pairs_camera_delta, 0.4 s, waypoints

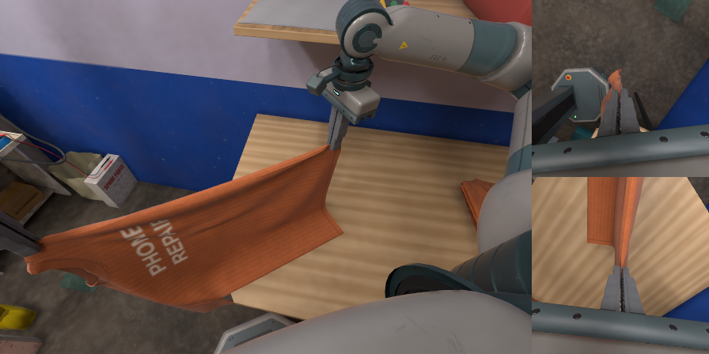R 167 -83 572, 7 58 81, -43 -72 55, 3. L -396 115 389, -4 62 78, -43 -71 55, 3. Base. Head -20 52. Camera 1478, 0 -61 -79

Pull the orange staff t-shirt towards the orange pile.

R: position x=+0 y=-29 z=-37 rotation rx=+0.0 ry=+0.1 rz=+0.1 grip=-3 | L: position x=+0 y=-29 z=-38 rotation rx=-0.1 ry=+0.0 rz=+0.1 grip=-3
